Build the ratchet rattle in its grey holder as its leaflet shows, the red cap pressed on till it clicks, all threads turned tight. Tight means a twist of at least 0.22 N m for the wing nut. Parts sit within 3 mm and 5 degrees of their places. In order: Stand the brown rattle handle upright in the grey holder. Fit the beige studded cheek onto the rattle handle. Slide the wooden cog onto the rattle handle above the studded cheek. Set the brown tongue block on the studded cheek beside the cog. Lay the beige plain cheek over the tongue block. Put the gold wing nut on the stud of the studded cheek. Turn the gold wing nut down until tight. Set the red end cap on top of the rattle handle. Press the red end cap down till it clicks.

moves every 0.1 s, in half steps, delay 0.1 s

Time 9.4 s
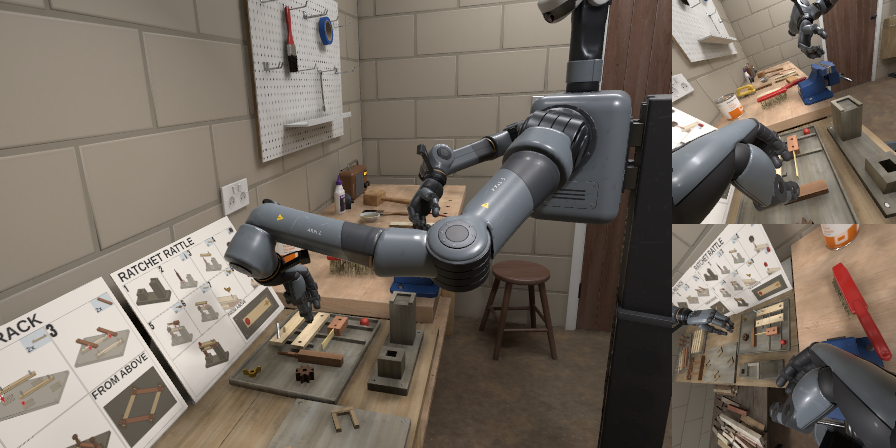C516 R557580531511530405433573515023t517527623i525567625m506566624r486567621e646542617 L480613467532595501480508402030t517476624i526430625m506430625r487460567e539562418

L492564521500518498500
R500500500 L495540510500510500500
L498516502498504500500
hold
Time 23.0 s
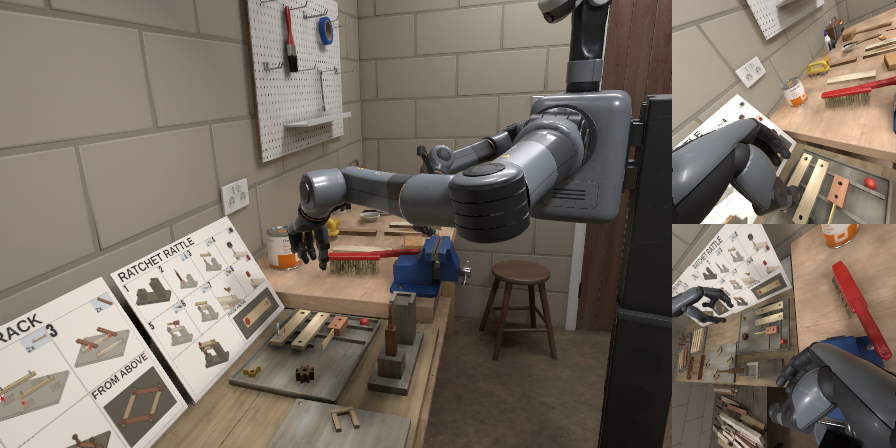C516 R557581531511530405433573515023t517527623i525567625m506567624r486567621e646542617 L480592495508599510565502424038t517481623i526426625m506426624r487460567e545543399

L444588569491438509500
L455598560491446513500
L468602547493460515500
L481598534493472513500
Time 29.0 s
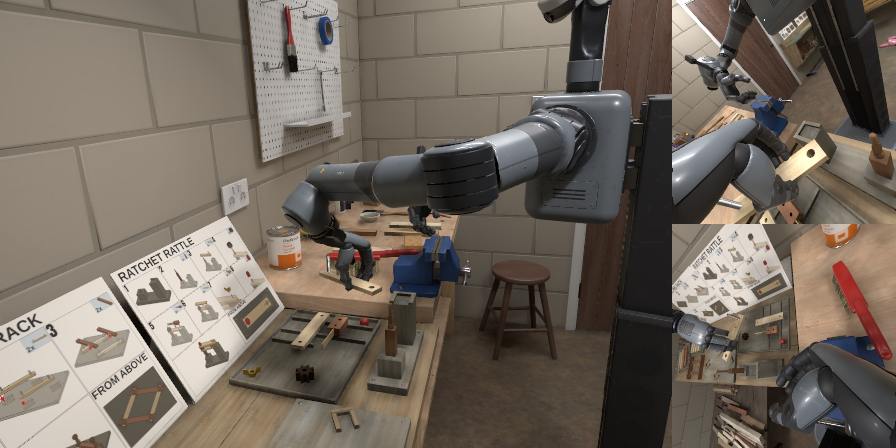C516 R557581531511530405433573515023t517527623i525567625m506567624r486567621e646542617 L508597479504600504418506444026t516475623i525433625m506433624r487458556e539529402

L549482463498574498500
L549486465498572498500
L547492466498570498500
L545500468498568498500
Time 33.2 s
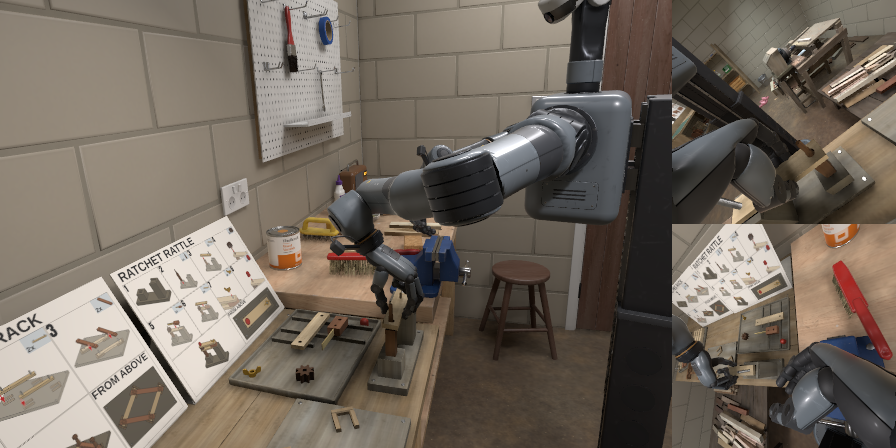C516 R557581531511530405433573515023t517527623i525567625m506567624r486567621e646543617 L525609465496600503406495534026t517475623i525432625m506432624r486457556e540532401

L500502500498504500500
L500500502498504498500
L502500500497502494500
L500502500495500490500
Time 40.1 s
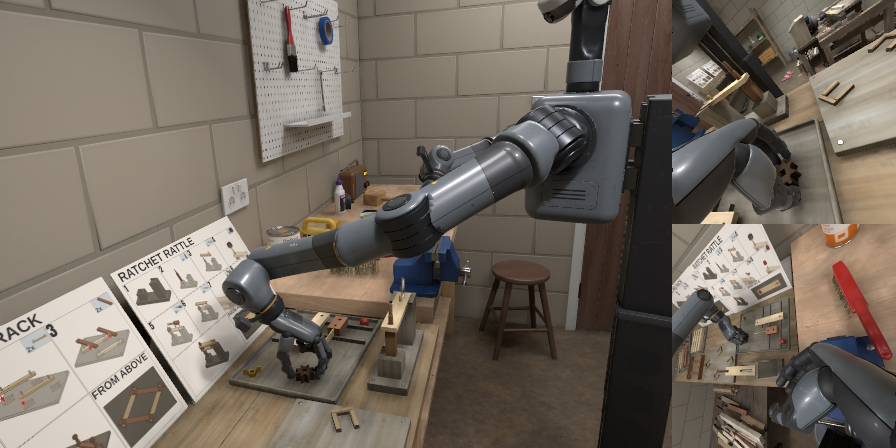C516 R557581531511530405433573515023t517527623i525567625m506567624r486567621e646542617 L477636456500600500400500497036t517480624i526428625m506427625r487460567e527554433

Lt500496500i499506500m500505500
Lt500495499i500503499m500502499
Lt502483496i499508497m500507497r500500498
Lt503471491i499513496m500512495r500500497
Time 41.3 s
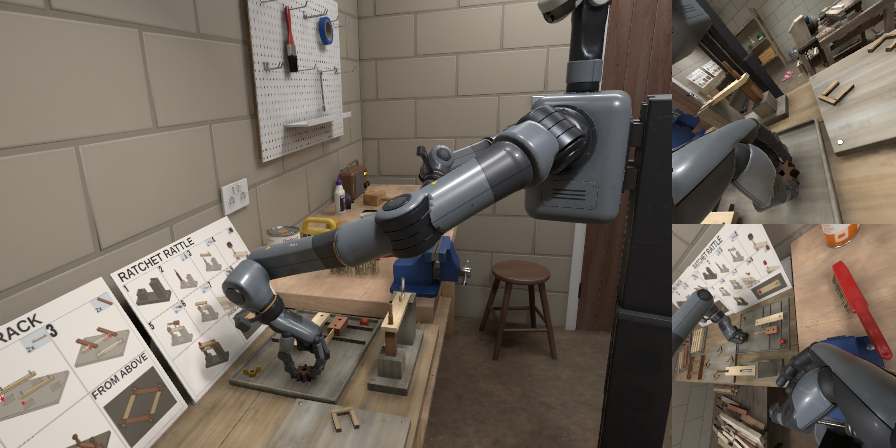C516 R557581531511530405433573515023t517527623i525567625m506567624r486567621e646542617 L477636456500600500400500497024t517474623i525435624m506433624r487460560e527554433

L504468500
L510448499500502500500e502468458
L522426498500504500500
L534408499500508500500t502479494m500510496r500499499
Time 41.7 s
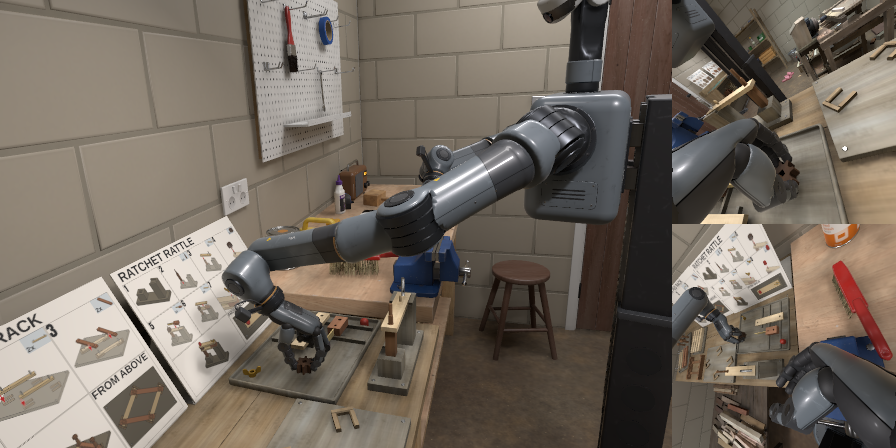C516 R557581531511530405433573515023t517527623i525567625m506567624r486567621e646542617 L478628456500600499400500498024t517474623i525435624m506433624r487459557e528548425

L550402498500512498500t502476492i499513496m500512495
L564406496502514498500t503473490i499514495m500513494r500499499
L576416497502518498500t503471490i499515495m500514494
L586424496500522498500t503469489i499517495m500516494
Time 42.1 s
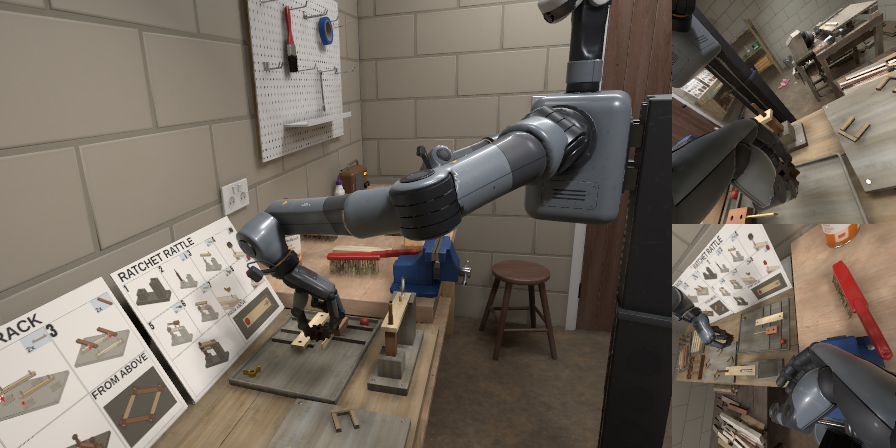C516 R557581531511530405433573515023t517527623i525567625m506567624r486567621e646542617 L489608456499600500400499507023t517474623i525435624m506434624r486458556e533536410

L596434497500524498500
L600446497500524498500
L596462495502522496500
L584476496502520496500
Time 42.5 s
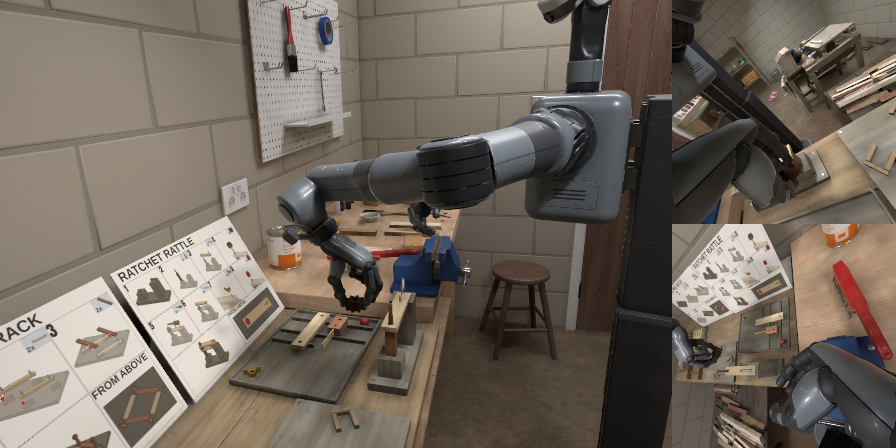C516 R557581531511530405433573515023t517527623i525567625m506567624r486567621e646542617 L509595455499600499403499525023t516474623i525436625m506434624r486458556e541522400

L560488499500516498500
L538498499500510498500t504472490i499515495m500514494
L518502498t504475492i499513496m500513496
Lt504478493i499512496m500511496
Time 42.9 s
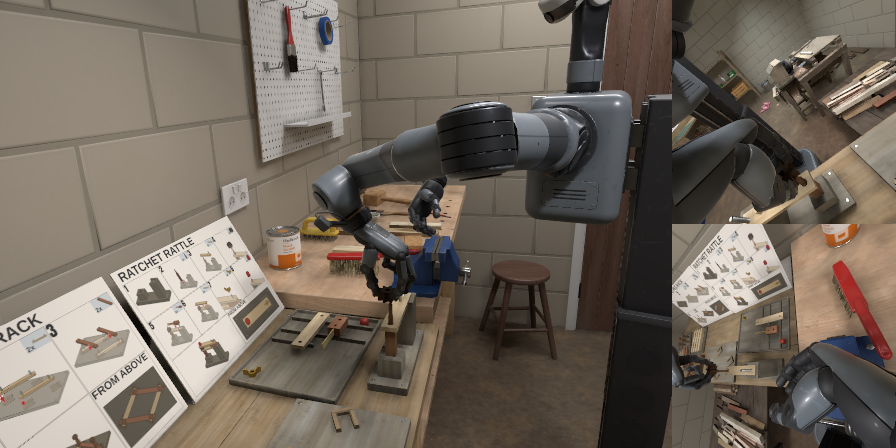C516 R557581531511530405433573515023t517527623i525567625m506567624r486567621e646542617 L521593454500600499406500534023t516474623i525436625m506434624r486458556e544517398

hold
hold
hold
hold
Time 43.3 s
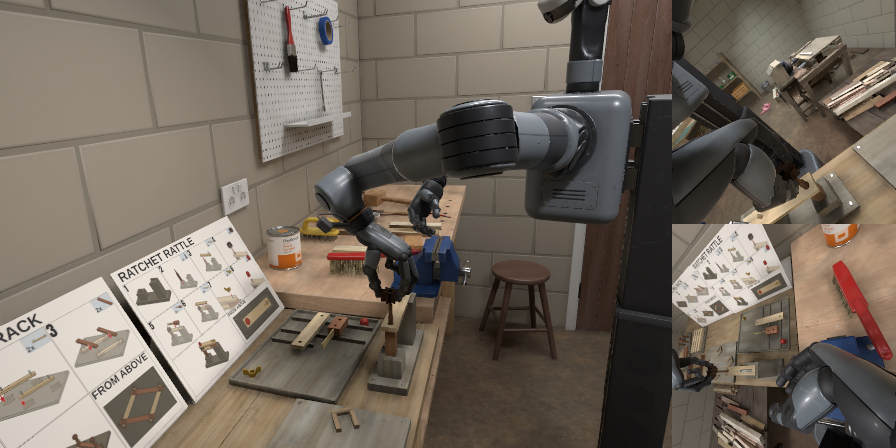C516 R557581531511530405433573515023t517527623i525567625m506567624r486567621e646542617 L521593454500600500406500534023t517474623i525436625m506434625r486458556e544517398

hold
L500500500500502500500
L500500500500506500500
L500500500500510500500
L500500500498512500500
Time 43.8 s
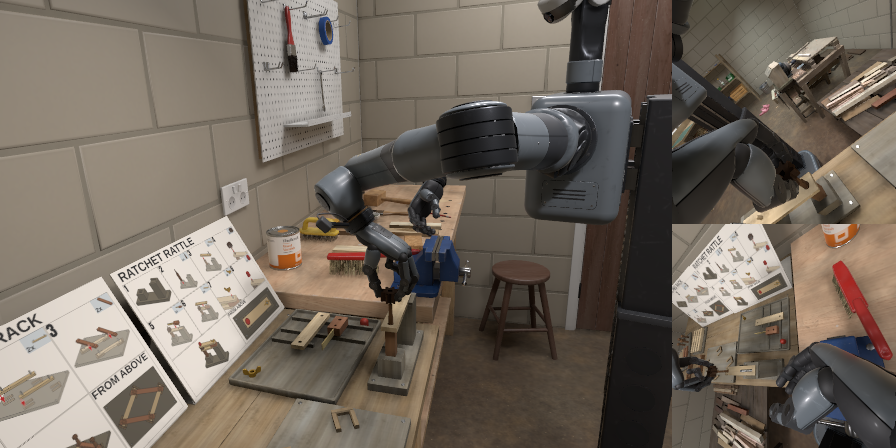C516 R557581531511530405433573515023t517527623i525567625m506567624r486567621e646542617 L521593454500600500407500538023t517474623i525436625m506434625r486458556e544517398

L500500498498512500500
L500500498498512500500
L500500498498514500500
L500500500498514500500
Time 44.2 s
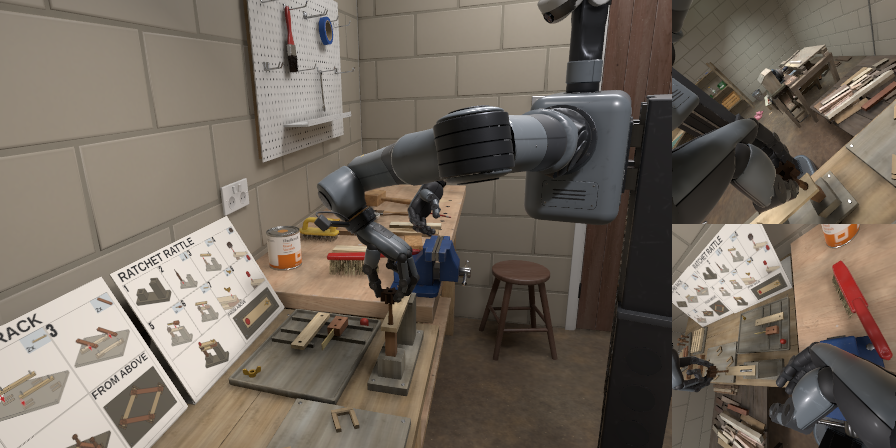C516 R557581531511530405433573515023t517527623i525567625m506567624r486567621e646542617 L521594454500600498411501546023t517474623i525436625m506434625r486458556e543519399

L500500500500512500500e495498507
L498500500500512500500
L498500498498512500500
L500502498498510498500
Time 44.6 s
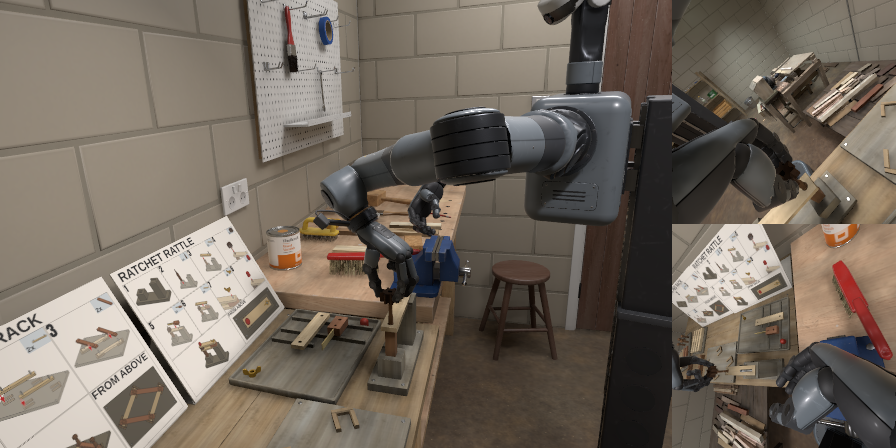C516 R557581531511530405433573515023t517527623i525567625m506567624r486567621e646543617 L521594454500600497416502554023t517474623i525436625m506434625r486458556e542519399

hold
L500500500500502500500
hold
hold
hold
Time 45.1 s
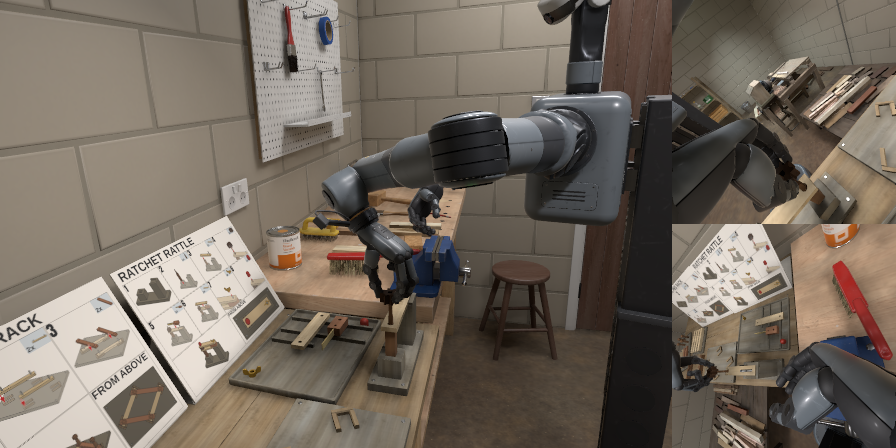C516 R557581531511530405433573515023t517527623i525567625m506567624r486567621e646543617 L521594454500600497417502556023t517474623i525436625m506434625r486458556e542520400

hold
Lt502478493
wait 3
L500502500
L500504500
L500508500
L502510500
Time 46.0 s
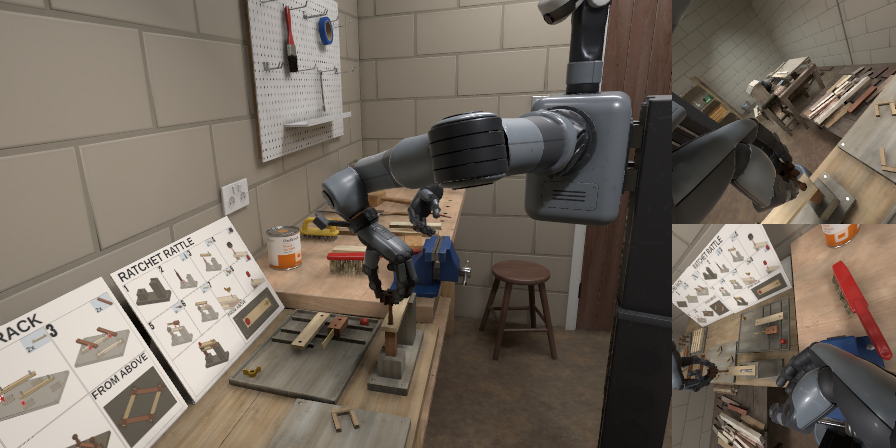C516 R557581531511530405433573515023t517527623i525567625m506567624r486567621e646543617 L520594454500600497417502556023t517474623i525436625m506434625r486458556e541521400

L502510500
L500508500
L500508498
hold
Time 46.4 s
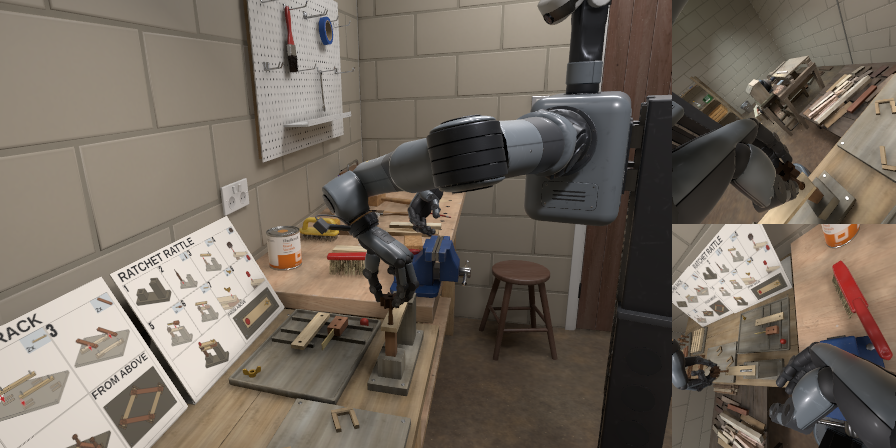C516 R557581531511530405433573515023t517527623i525567625m506567624r486567621e646543617 L521596454500600497417502556023t517474623i525436625m506434625r486458556e541522400

hold
hold
L500502502
L500508502
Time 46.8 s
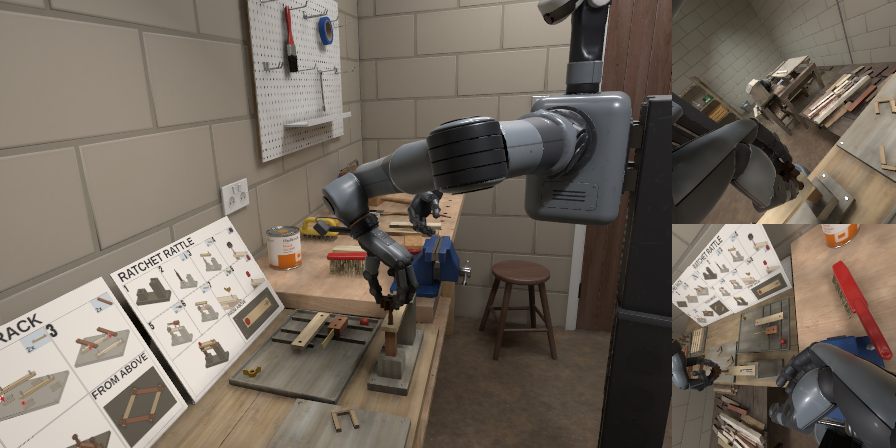C516 R557581531511530405433573515023t517527623i525567625m506567624r486567621e646543617 L521597454500600497417502556023t517474623i525436625m506434625r486458556e541522400

L500514500
L500520500
L500522500500498500500
L502522500
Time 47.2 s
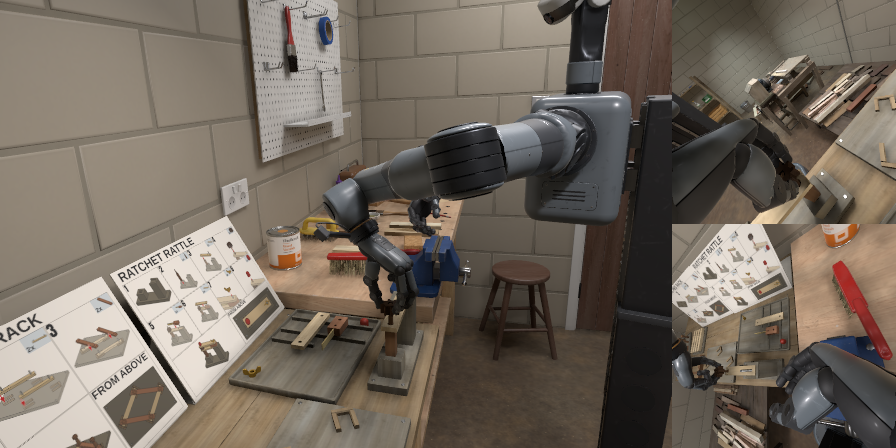C516 R557581531511530405433573515023t517527623i525567625m506567624r486567621e646543617 L521601454501600497417502556023t517474623i525436625m506434625r486458556e541524400

L502522500
L500520500
L500514500
L500510500t501483496i499509497m500508497
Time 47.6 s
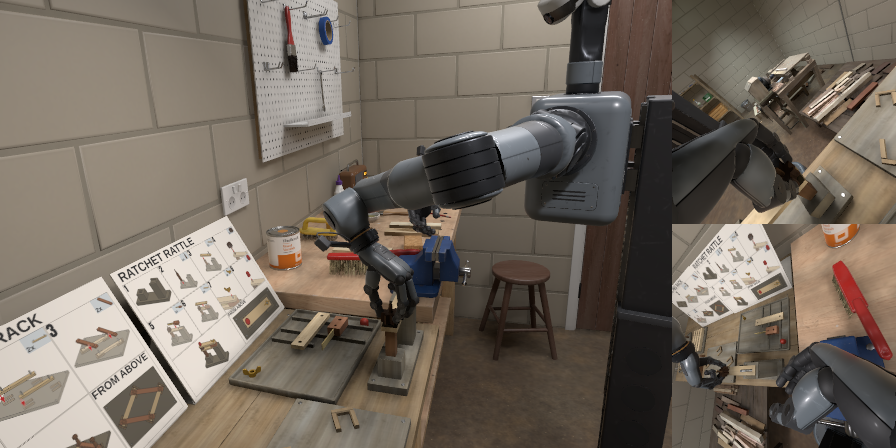C516 R557581531511530405433573515023t517527623i525567625m506567624r486567621e646543617 L521605454501600497417502556023t517474623i525436625m506434625r486458556e540527400

Lt500494499i500503499m500503499
L500502500t500501500i500499500m500499500
Lt500501500i500498500
Lt500501500i500498500m500498500
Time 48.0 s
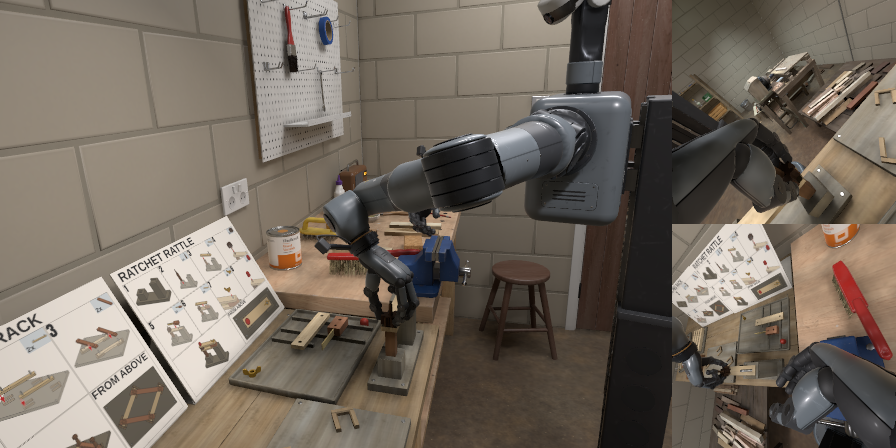C516 R557581531511530405433573515023t517527623i525567625m506567624r486567621e646543617 L521606454501600497417502556027t517477623i525434625m506433625r486458556e540528401

Lt500502500i500498500m500498500
Lt500505500i501493500m500494500r500501502
Lt500510500i501489500m500488500r500501505
Lr500501505
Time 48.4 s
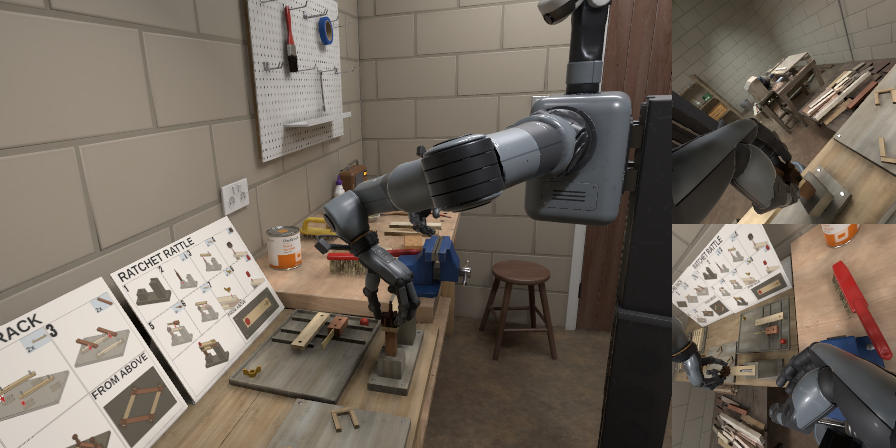C516 R557581531511530405433573515023t517527623i525567625m506567624r486567621e646543617 L521606454501600497417502556038t516481624i526428625m506427625r487458558e540528401

Lt500504500m500495500r500501505
Lr500501505
Lr500501505
Lt500499500
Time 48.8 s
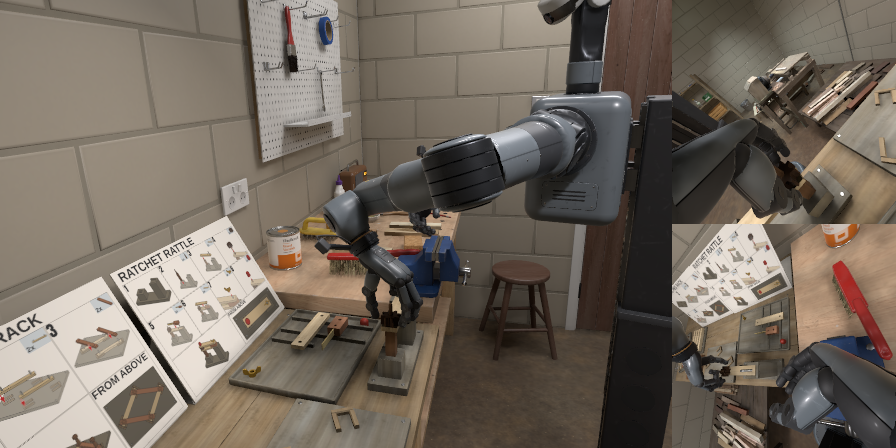C516 R557581531511530405433573515023t517527623i525567625m506567624r486567621e646543617 L521606454501600497417502556047t516485623i526422625m506421625r487460565e540528401

Lr500500502
hold
L500496500
L500492500
L500480502
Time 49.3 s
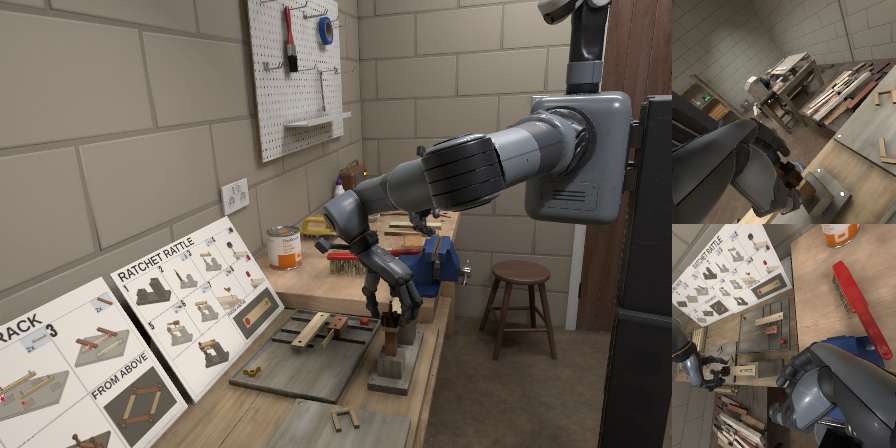C516 R557581531511530405433573515023t517527623i525567625m506567624r486567621e646543617 L521605454501600497417502556047t517485624i526422625m506421625r487460566e540527400

L497468506
L488454523500498500500
L480450542502494500500t500497500i500502500m500503500
L468464565502492500500t501495500i500503500m500503500e463514539
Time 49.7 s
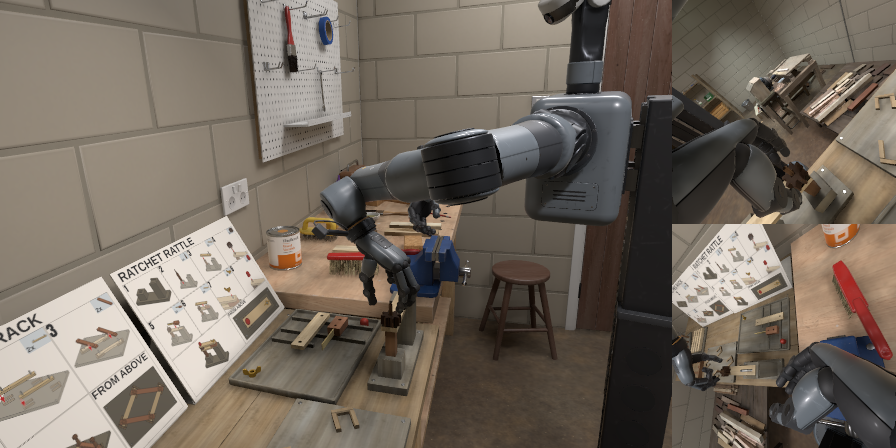C516 R557581531511530405433573515023t517527623i525567625m506567624r486567621e646543617 L518596459500600498416502554046t517484624i526422625m506422625r487460566e539526402

L457486582500490500500t500498500i500502500e447518563
L450512593500488500500t500494499i500503499m500503499e443526579
L449536599502488500500t500501500i500501500m500501500e444528591
L450556595502490502500t500501500i500499500e454538592
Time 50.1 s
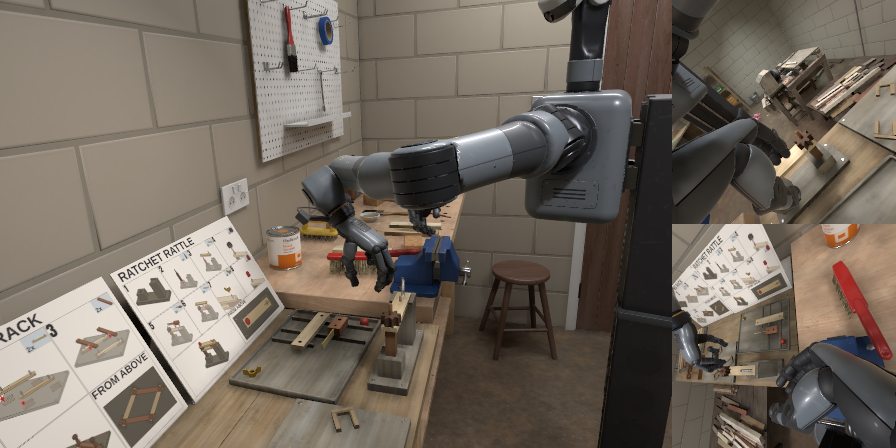C516 R557581531511530405433573515023t517527623i525567625m506567624r486567621e646542617 L508598478502600498412502547038t517480623i526426624m506426624r487460566e527531418

L452564591502490504500i500499500m500499500e468550589
L457574584502490504500i500499500e478554590
L461578576502490502500
L469574559502492502500
